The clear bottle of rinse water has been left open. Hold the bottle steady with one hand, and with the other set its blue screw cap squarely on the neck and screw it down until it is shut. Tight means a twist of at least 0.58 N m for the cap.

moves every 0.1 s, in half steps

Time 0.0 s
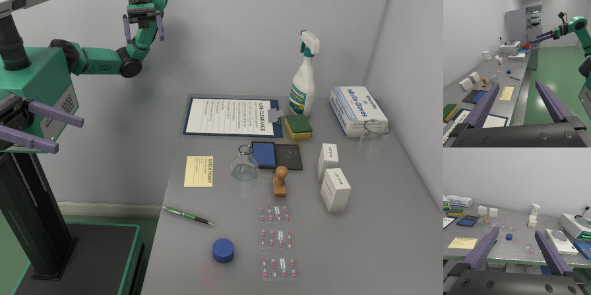C539 R436594372595527485488488402080e333631369 L448598490521526406402502479080e412649561

R499498501500500500490 L499498501
R511506500501500501500 L506506489500498500500
R533516497504502507500 L521520473500494500500
R561530493505504514500 L539538451501490501500
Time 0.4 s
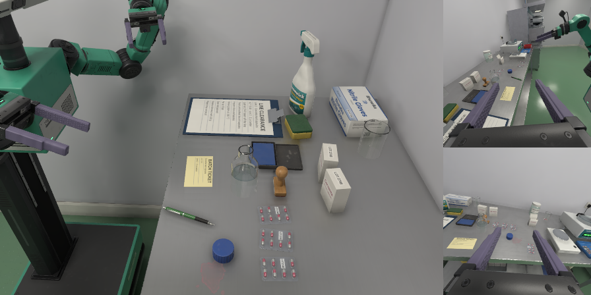C539 R441596372594531485487489401070e335629367 L451601486524527407403502476080e413649561

R588542490508504520500 L557550429503486503500
R601552489510506523500 L567558419503484503500
R604558489510508523500 L570560417503482500500
R600558490510510523500 L567560419503482500500
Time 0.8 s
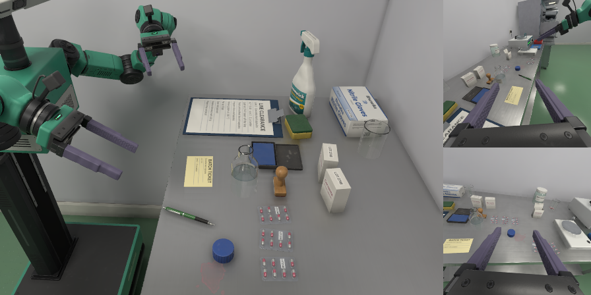C539 R463608369586548484485494401070e352621360 L466614468534530411406501465080e415653555

R595560491512510525500 L566560421501480501500
R592564491512510527500 L567560419501478501500e522516450
R591568493510512529500 L570560419501478501500
R588572492510512529500e614498526 L571560421501478501500
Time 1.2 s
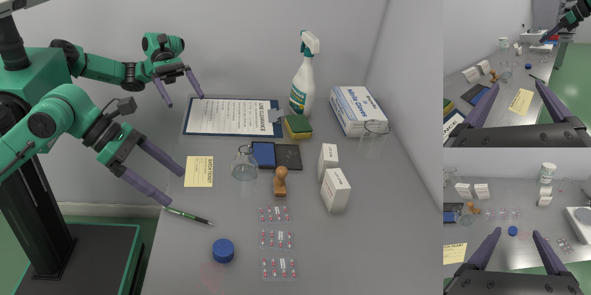C539 R481620367575564483479499402070e378622360 L479625453544531416412500453080e420655545

R585576492511514530500 L571560424501476501500
R578580493511516533500 L573560425501472501500
R571586495511516536500 L574560427501470501500
R558582495509514533500 L566554436501472501500
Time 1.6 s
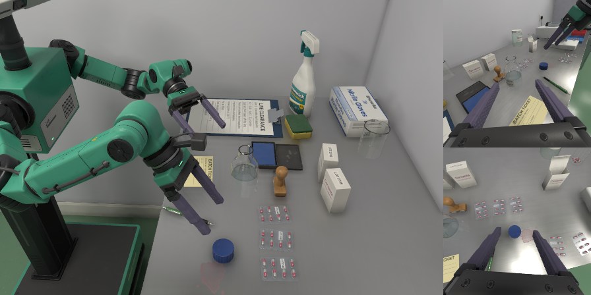C539 R500641365551584484468502405070e401620370 L496641434560534428423500436080e424656531

R541570498506514527500 L555544450500476500500
R524550500503510519500 L538530465500482500500
R513532502501506510500 L525518477500490500500
R506518500 L513508488
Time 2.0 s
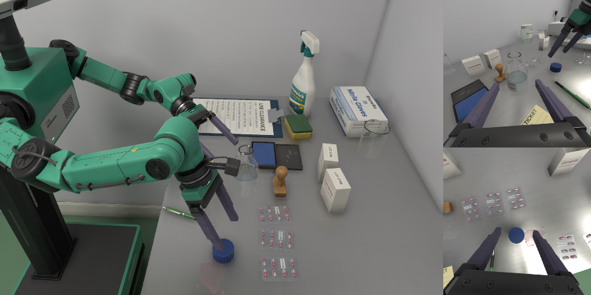C539 R506652364539591484462500407070e413618381 L505647426567534434430500429080e426655521

hold
hold
hold
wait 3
R496496504 L496496504
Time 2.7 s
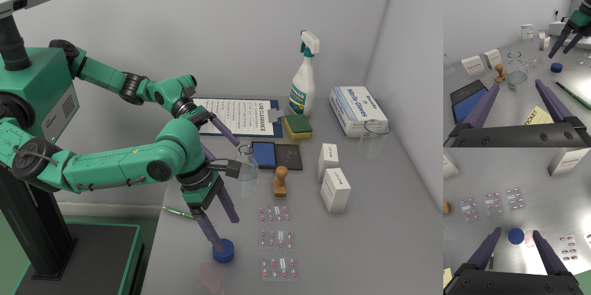C539 R506652364539590484462500408070e413619381 L505647426567534434430500428080e426654520

hold
R496496504
hold
hold
R491514502 L515506486
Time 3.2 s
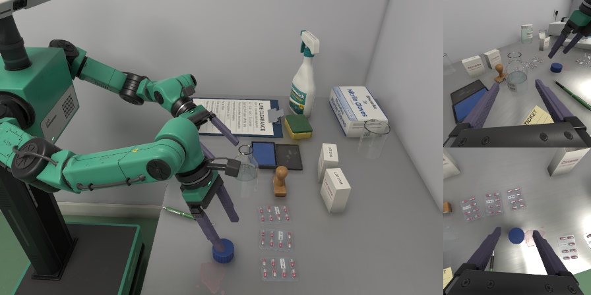C539 R506652364539590484462500408070e413619381 L505647426567534434430500428080e426654520

R486532505 L535516470
R489550502 L553526451500498497500
R491558502 L561528442
R494552503 L552524450
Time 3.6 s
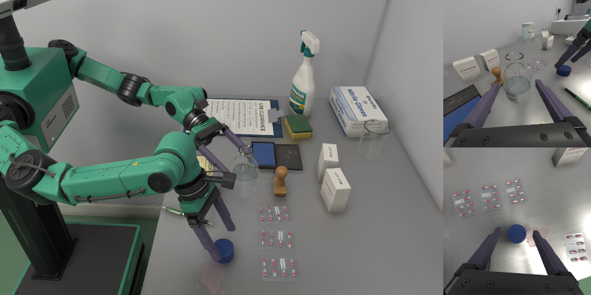C539 R504662364540590483462500408070e410624377 L515652416568534435431500428080e427648508

R494538503 L537518466
R496522504 L523510481
R496512504 L512504489
L503502494
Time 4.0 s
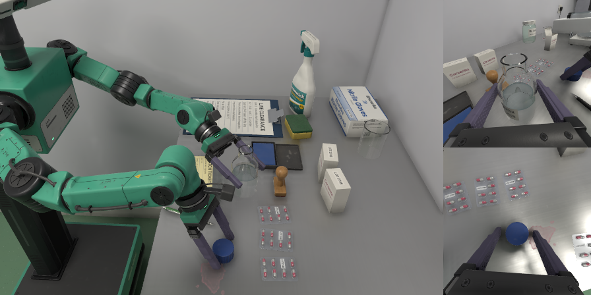C539 R504668364539590484462500408070e409627376 L522655411568534435431500428080e427640498

hold
hold
R497498503500500500460 L496498504500500500460
R497498503500500500460 L496498504500500500460
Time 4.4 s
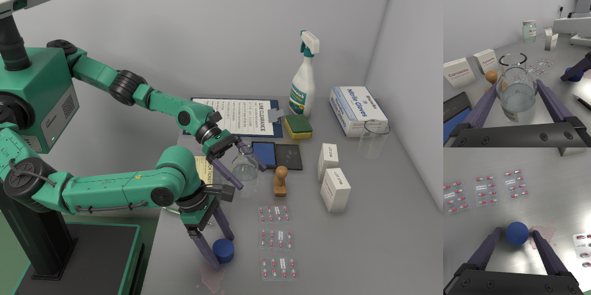C539 R504668365539590484462500408070e409627376 L522656410568534435431501428080e426640497

R497498503500500500460 L496496504500500500460
R499496501499500499460 L496496504500500500460
R499496501499500499490 L496496504500500500490
R497498503500500500490 L494496503500500500490
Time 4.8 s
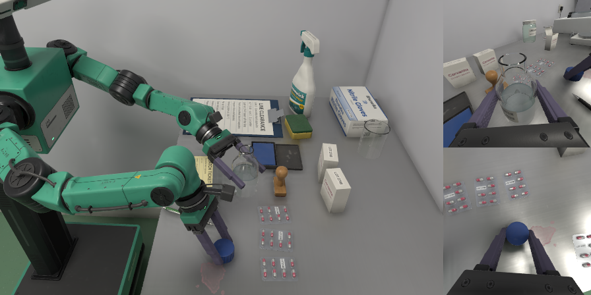C539 R504668364540590483462500408046e408627376 L522656410568534435431501428069e426639497

R497498503500500500490 L494496503500500500490
hold
hold
hold
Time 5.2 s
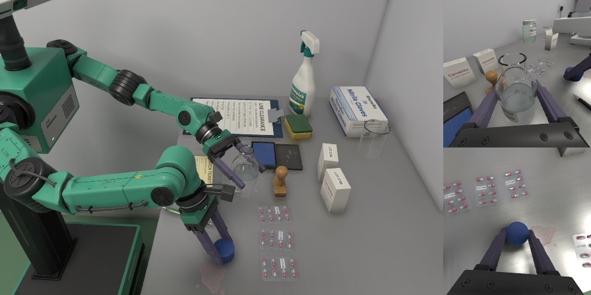C539 R504668365540590483462500408046e409627376 L522656410568534435431501428069e426639496

hold
hold
hold
hold
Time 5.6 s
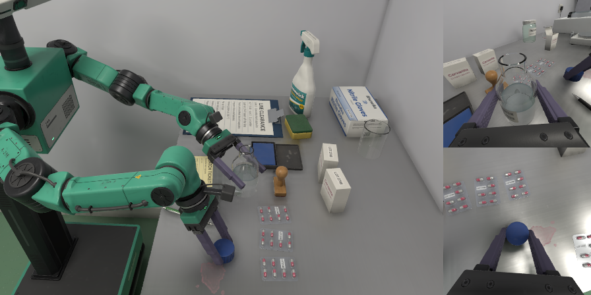C539 R504668364540590483462500408046e408627376 L522656410568534435431501428069e426639496

L493496504
L491494505
L491494505
hold
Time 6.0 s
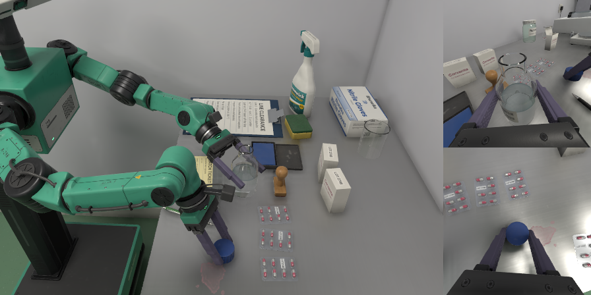C539 R504668364540590484462500408046e408627376 L522656410568534435431500428069e427640497

L493494504
hold
R496494504
R496476504 L491482502499502499500
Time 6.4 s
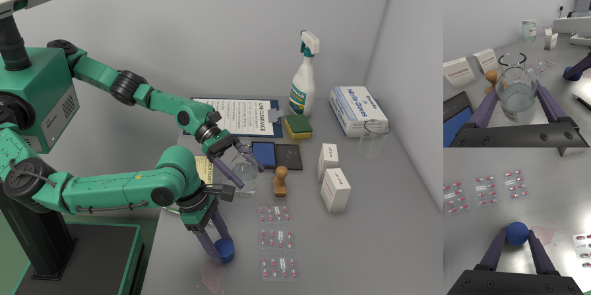C539 R504668365540590483462500408046e408627376 L522656410568534435431501428069e427640497

R494452505 L484468501499504499500
R492424512500498500500 L459460494500506500500
R488402519500496497500 L430462486500510500500
R483392529499494496500 L412474481500510500500
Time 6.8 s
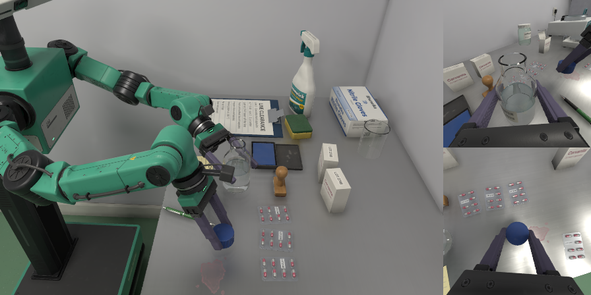C539 R503657366540590484463500407046e409622377 L517650409566534433429501430069e428643502

R479394539497490494500 L405488476500510500500e492540521
R474402551499488493500 L406500475500510500500
R472412561499488493500 L412510475500508500500
R466424572499488493500 L431520482499508501500
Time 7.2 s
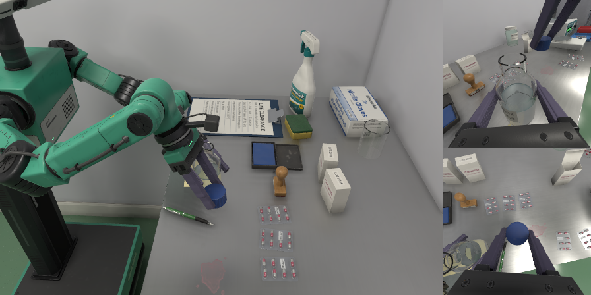C539 R498633376546587486471501404045e408616376 L496650403561534428424501435069e426651507

R461438585499486493500 L455528490499508501500
R455454593498484491500 L476526495500508500500
R453468597498484491500 L489518500
R458484585499488493500
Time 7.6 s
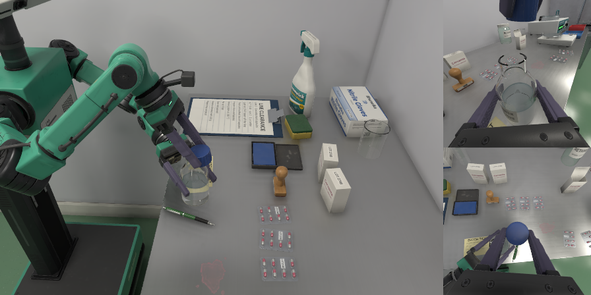C539 R490623395554584490481500402045e405614374 L490655401557534426421501439069e424655508

R466496569500490494500
R477502551500492497500
R483504535500494497500
R489514521
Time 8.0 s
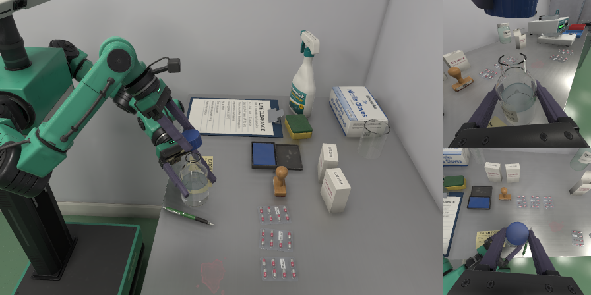C539 R485623405557582492486500401045e405615374 L490656401557534426421501439069e424656508

R494526508
R497532503
R497526503
R497516503 L497496503
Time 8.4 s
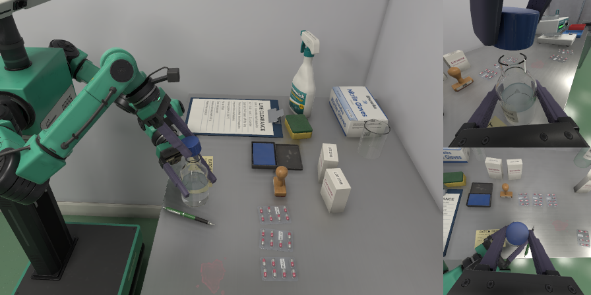C539 R485629407557582493487500401045e403618372 L490656401557534426421501439069e424656508

L497496503
hold
hold
hold
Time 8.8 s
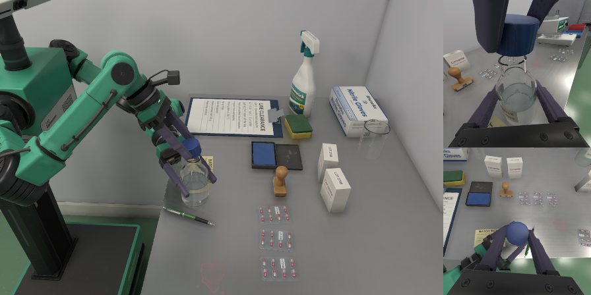C539 R485630407557582493487500401045e403619372 L490656401557534426421501439069e424656508

hold
L499498501
hold
hold
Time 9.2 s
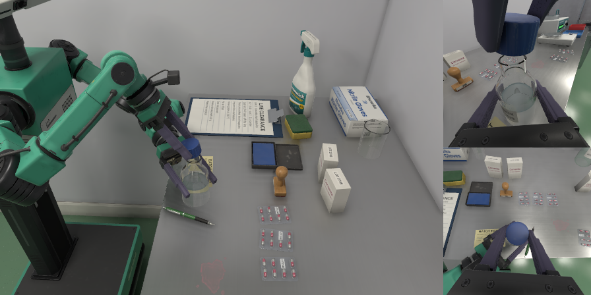C539 R485630407557582493487500401045e403619372 L490656401557534426421501439069e424655508

L497496503
R497502503
R498506504500498500500
R498508504
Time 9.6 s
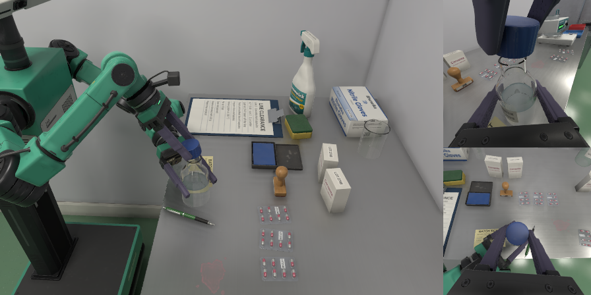C539 R485631407557582493488500401045e403619372 L490656401557534426421501439069e424655508

R497510503
R497510503
R497508503
R501506501
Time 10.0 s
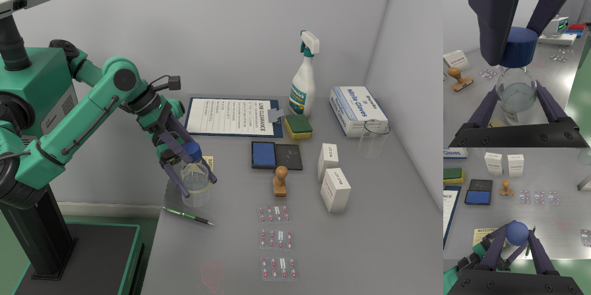C539 R485633407557582493488500401045e402620371 L490656401557534426421501439069e424655508

R506502500
R506502500500500503500
R503502503500500506500
R503504503500500508500
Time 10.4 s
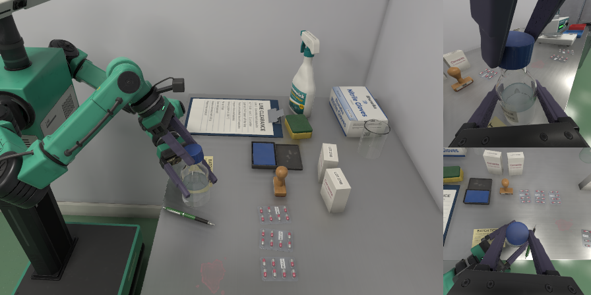C539 R486634407555583494488500401045e404620372 L490656401557534426421500439069e424655508

R500506503501500513500
R499510501501500516500
R497510503501500516500
R497510503501500510500
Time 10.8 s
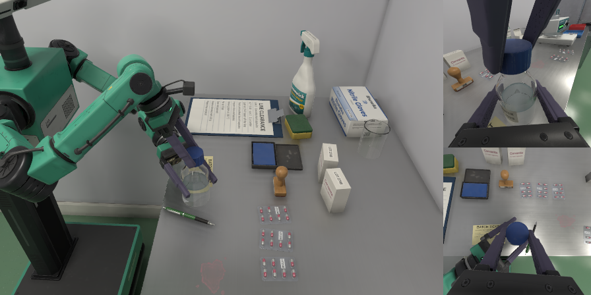C539 R486637407545589495488500401045e407619375 L490656401557534426421500439069e424655508

R497510503500500506500
R497506503500500503500
hold
hold
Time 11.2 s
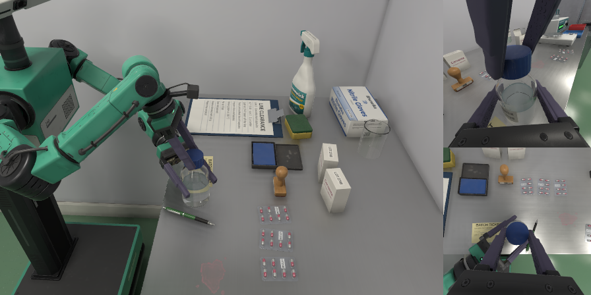C539 R486638407542591495488500401045e408619376 L490656401557534426421501439069e424655508

R499498501501500499513
hold
hold
hold
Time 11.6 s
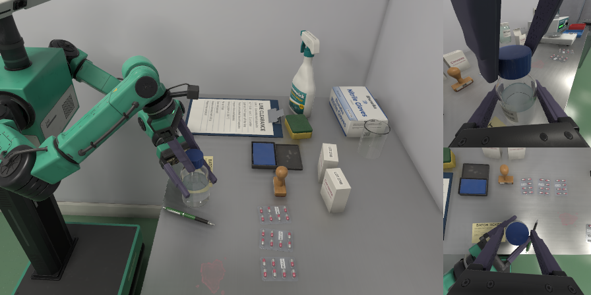C539 R486638407542591495488500401058e408619376 L490656401557534426421501439069e424655508

R497498503499500501500
R497498503499502514500
R497500503503502527500
R496500504504500531500
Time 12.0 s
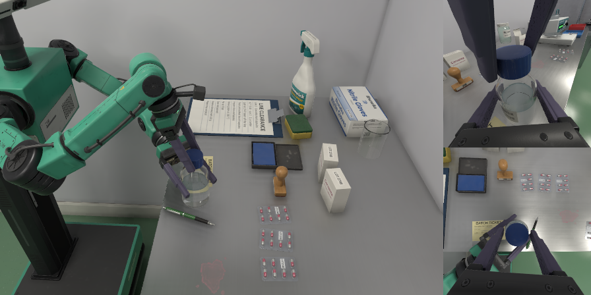C539 R486638407536593495487500401058e411617380 L490656401558534426421501439069e424655508

R496500504503500533500e529468547
R496498501503500533500
R496496501503500530500
R494496503502500526500
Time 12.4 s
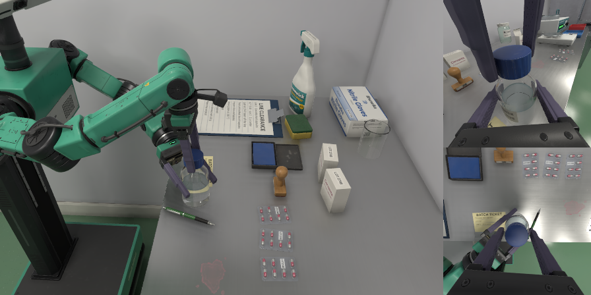C539 R486639407511599499488501401058e418611390 L490656401557534426421500439069e424655508

R494496503501502518500
hold
hold
hold
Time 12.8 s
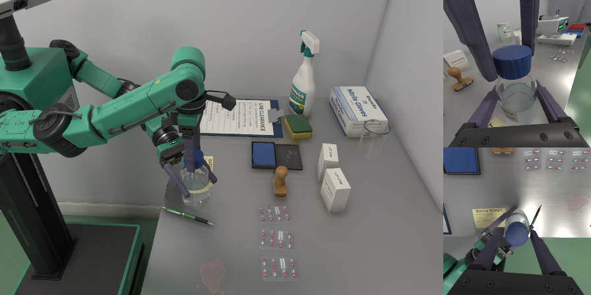C539 R486638407500600500487500401058e420608396 L490656401557534426421501439069e424655508

R496500501500500500460
R497498503500500500460
R497498503500500500460
R497498503499500499460
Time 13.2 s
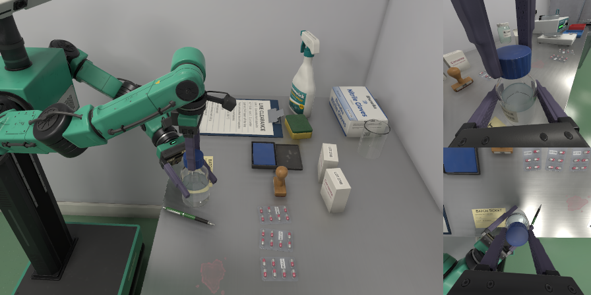C539 R486639407500600501487501401045e420608396 L490656401557534426421501439069e424655508

R496498501499500499490
R496498501500500500490
R497498503500500500490
R497498503
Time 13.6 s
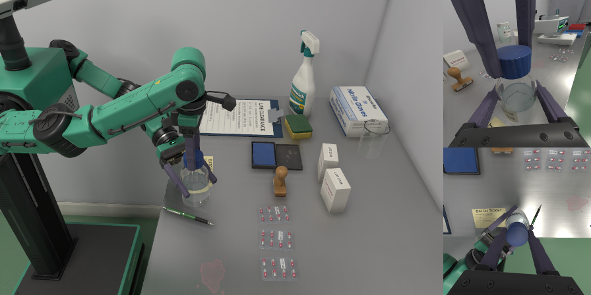C539 R486639407500600500487500401045e420608396 L490656401557534426421501439069e424655508

hold
hold
hold
R496498501500506500500
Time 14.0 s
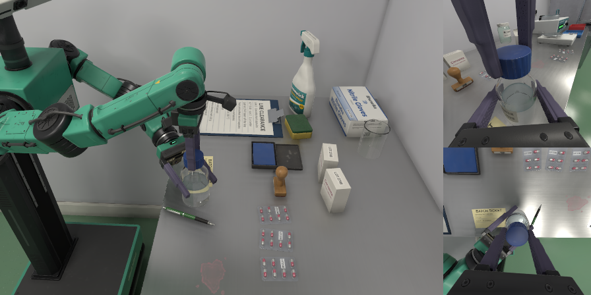C539 R486639407500600500487500401045e420608396 L490656401557534426421501439069e424655508

R496500501500530500500
R497502503499558499500
R497504503499582499500
R497506503500594500500
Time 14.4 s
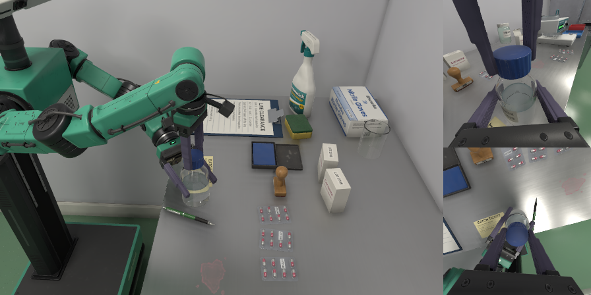C539 R486639407500600500459500409045e420608396 L490656401557534425421501439069e424656508

R497506503500598500500
R497504503500600500500
R499504501500600500500
R499504501500600500500
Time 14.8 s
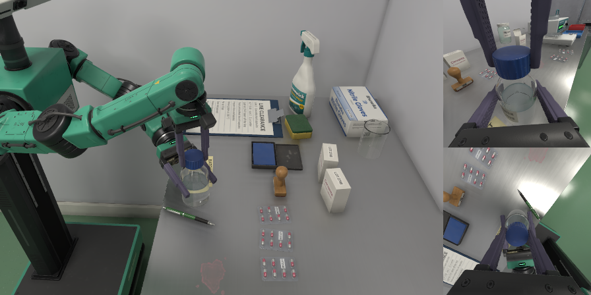C539 R486639407500600500405500467045e420608396 L490656401557534426421500439069e424655508

R497504503500600500500
R497504503500600500500
R497502503500600500500
R500502503500600500500
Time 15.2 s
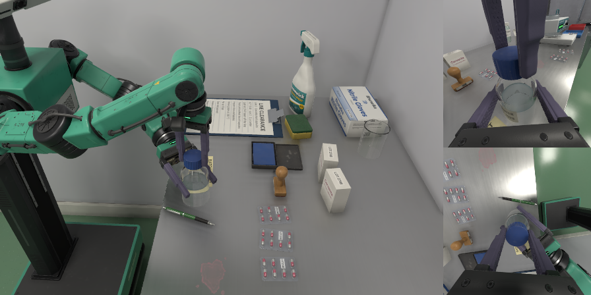C539 R485639407500600500408500539045e420609396 L490656401557534426421500439069e424655508

R500504503500600500500
R499504501500596497500
R499502501500582497500
R499502501500564500511
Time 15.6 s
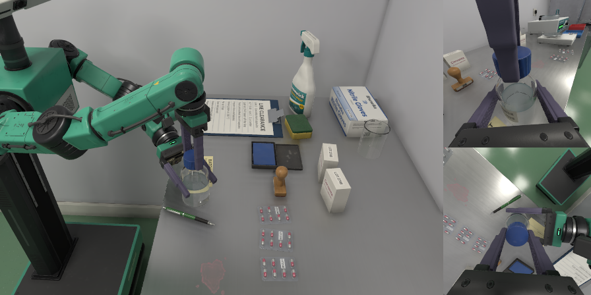C539 R485639407501600500453500588045e420609396 L490656401557534426421501439069e424655508

R500502503500536500500
hold
hold
R496498501500492500500
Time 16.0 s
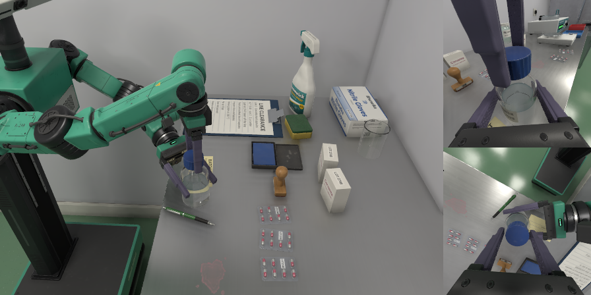C539 R486640407500600500468500595056e420609396 L490656401557534426421500439069e424655508

R494494503499460499500
R496494504499426499500
R497494503500402500500
R497496503500392500500
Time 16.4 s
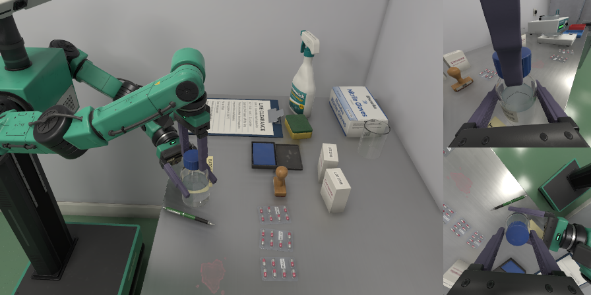C539 R486639407500600500428500569056e420609396 L490656401557534426421501439069e424656508

R497498503499390499500
R496498501499388499500
R496498501500388500500
R497498503500388500500
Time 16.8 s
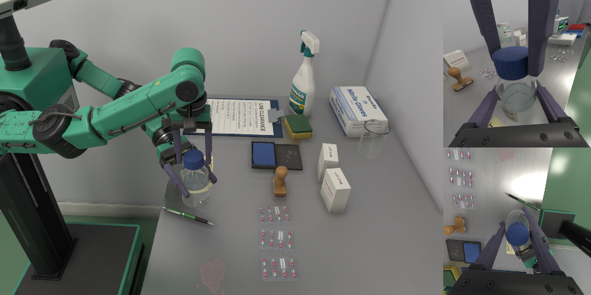C539 R486639407501600500400501504056e420608396 L490656401557534426421500439069e424655508

R496498504499388499500
R496498504499388499500
R496498501499388499500
R497498503500388500500
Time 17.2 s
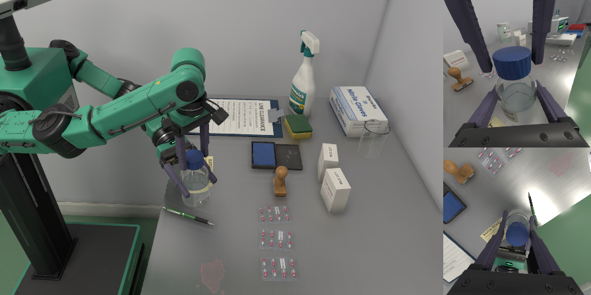C539 R486639407500600500429501429056e420608396 L490656401557534426421501439069e424655508

R497498503500390500500
R497498503499390499500
R496498501499388499500
R494498503500388500500
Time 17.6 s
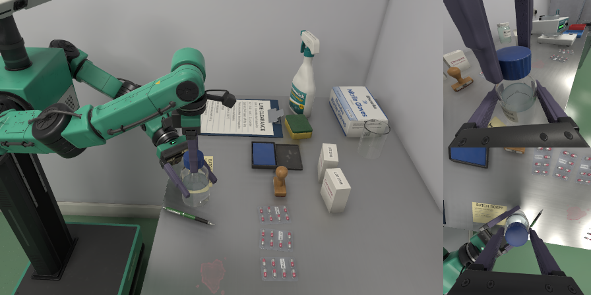C539 R486639407501600500514500401056e420608396 L490656401557534426421500439069e424655508

R494498503500388500500
R497498503499388499500
R497498503499388499500
R496498504500388500500
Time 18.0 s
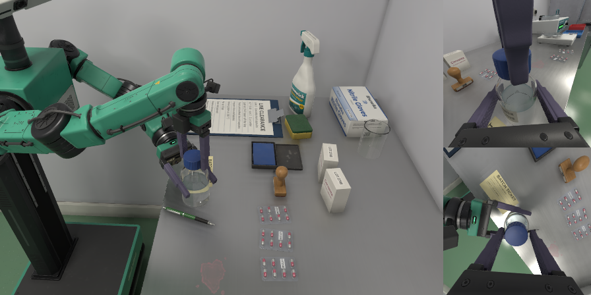C539 R486639407501600500583499444056e420608395 L490656401557534426421501439069e424655508

R494498503499388501500
R496498501497388500500
R497498503499390499500
R497498503500394500500
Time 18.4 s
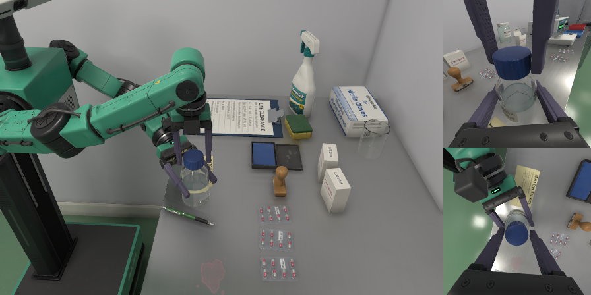C539 R486639407501600500597499523056e420607395 L490656401557534426421500439069e424655508

R497498503500408500500
R496498504500430500460
R494498503500462500460
R496498501499488501460
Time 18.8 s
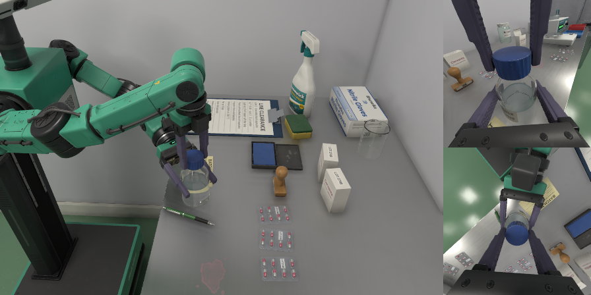C539 R486639407501600501574499568046e420607395 L490656401557534426421500439069e424655508

R497498503500498500490
R497498503499500499490
R496500501499500499490
hold
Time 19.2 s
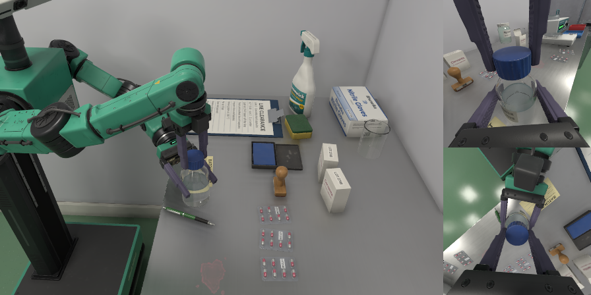C539 R486639407501600500573499568046e420607395 L490656401557534426421500439069e424655508

hold
R497502503
hold
hold
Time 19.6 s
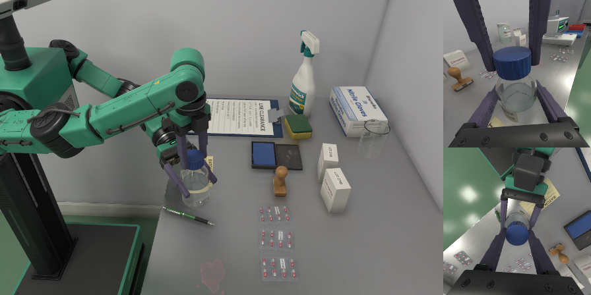C539 R486639407501600500573499568046e420607395 L490656401557534426421500439069e424655508

R497500503500508500500
R497500503500534500500
R497500503500562500500
R497500503500586500500
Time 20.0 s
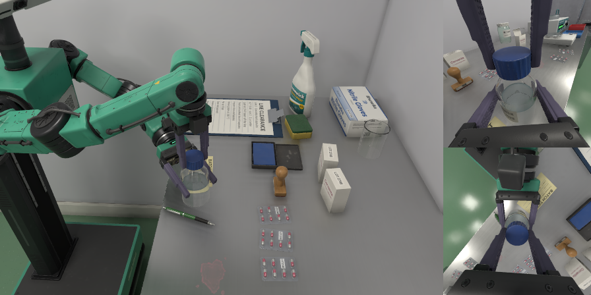C539 R486639407501600501583499555046e420607395 L490656401557534425421500439069e424655508

R497500503500600500500
R497500503500604500500
R497500503500604500500
R497500503500604500500
